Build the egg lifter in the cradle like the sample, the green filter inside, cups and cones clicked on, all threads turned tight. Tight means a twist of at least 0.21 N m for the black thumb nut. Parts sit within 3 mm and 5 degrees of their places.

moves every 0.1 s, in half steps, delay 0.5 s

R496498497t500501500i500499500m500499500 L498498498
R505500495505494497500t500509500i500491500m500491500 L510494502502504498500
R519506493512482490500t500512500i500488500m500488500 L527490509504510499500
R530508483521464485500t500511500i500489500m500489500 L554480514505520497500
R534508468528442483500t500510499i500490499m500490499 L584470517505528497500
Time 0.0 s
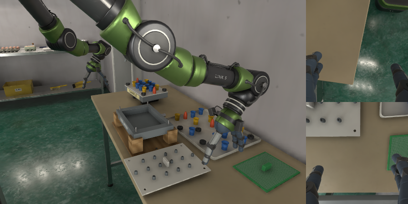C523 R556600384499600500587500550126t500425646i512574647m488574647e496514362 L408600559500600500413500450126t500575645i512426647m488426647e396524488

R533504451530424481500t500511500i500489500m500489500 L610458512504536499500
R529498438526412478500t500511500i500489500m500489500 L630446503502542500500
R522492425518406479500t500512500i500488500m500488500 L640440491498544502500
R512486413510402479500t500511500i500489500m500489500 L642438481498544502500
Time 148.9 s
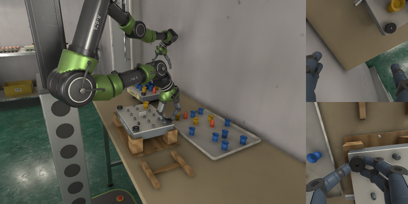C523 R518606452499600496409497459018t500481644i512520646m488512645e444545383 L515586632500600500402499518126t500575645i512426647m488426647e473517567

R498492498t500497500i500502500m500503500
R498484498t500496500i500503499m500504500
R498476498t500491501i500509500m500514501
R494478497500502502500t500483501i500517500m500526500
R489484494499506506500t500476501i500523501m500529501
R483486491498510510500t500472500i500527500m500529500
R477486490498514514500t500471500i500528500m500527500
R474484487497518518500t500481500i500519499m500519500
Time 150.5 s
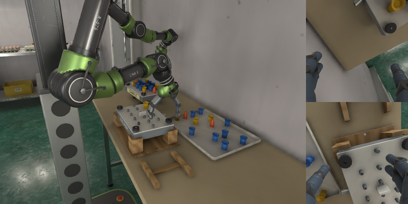C523 R511599449485599495405484472109t500436646i512563647m488562647e443545384 L515586632500600500402499518126t500575645i512426647m488426647e473518567

R462506475
R454504484
R452502493
R453500512t500506501
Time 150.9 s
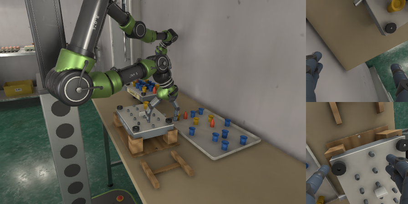C523 R509602446482598495405481475110t500436646i512563647m488563647e440544383 L515586632500600500402499518126t500575645i512426647m488426647e473518567

R458500529t500510502
R473498546t500510502
R490498557
R511498551
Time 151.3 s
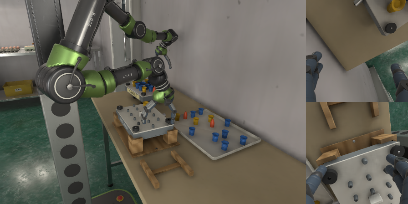C523 R503603442482598495405481476117t500429644i512563647m488563647e438540377 L515586631499600500402499518126t500575645i512426647m488426647e473518567

R525498541t500497500
R537500523t500495499
R542500504t500493499
R541500485t500492498
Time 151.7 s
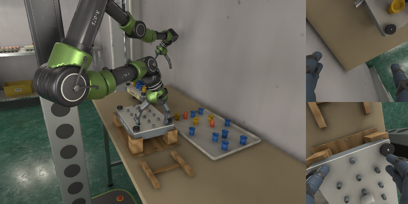C523 R498603445482598495404481477105t500440646i512563647m488563647e447541371 L515586631500600501402499518126t500575645i512426647m488426647e473517567

R536498470t500491498
R522500457t500492498
R507500450
R488500453
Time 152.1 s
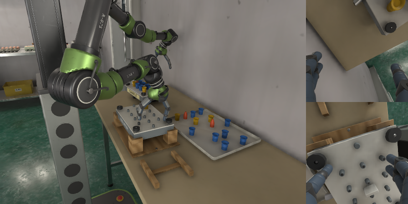C523 R502603452481598495405481475103t500443647i512563647m488563647e448544378 L515586632500600500402500518126t500575645i512426647m488426647e473517567

R473500460t500502501
R462500475t500505502
R455500490t500507502
R455500510t500510503
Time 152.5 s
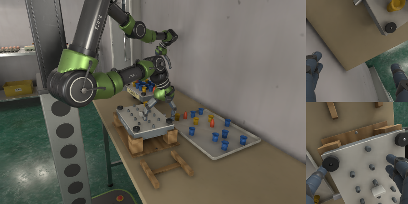C523 R507603448481598495405481475114t500432644i512563647m488563647e441544382 L515586632499600500402499518126t500575645i512426647m488426647e473518567

R460498527t500512503
R473498546t500513504
R489498559t500508502
R508498554
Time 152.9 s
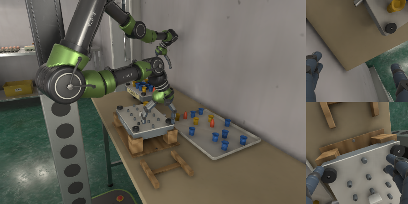C523 R503603442482598495405481476119t500427643i512563647m488563647e438540377 L515586631499600500402499518126t500575645i512426647m488426647e473518567

R523498541t500499500
R537500523t500496499
R542500504t500495499
R540498491t500492498
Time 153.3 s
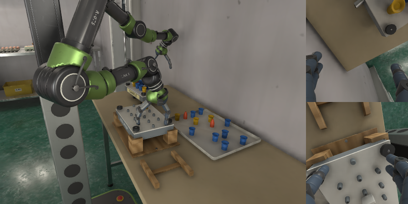C523 R499603444482598495404481478105t500441647i512563647m488563647e447541371 L515586631499600501402499518126t500575645i512426647m488426647e473517567

R535498486t500491498
Rt500492498
R512500490t500495498
Rt500498499
